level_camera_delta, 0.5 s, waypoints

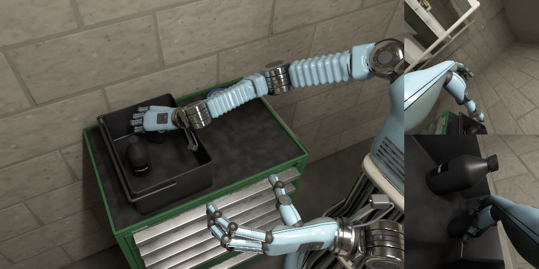R -190 867 784, 4 84 54, -100 0 7, 68, tips 16 47 128, 25 131 127, 6 132 127, -12 129 122, -28 129 106. L 60 536 316, -48 -2 88, 87 4 48, 108, tips 16 -23 126, 25 -155 127, 7 -155 127, -11 -156 122, -28 -156 103. Camera 1897, -2 75 66, 100 3 0

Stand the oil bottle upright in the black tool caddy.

R501506502501499499523t500487498i500511500m500510500r500513500l501512501 L498500501500500500500
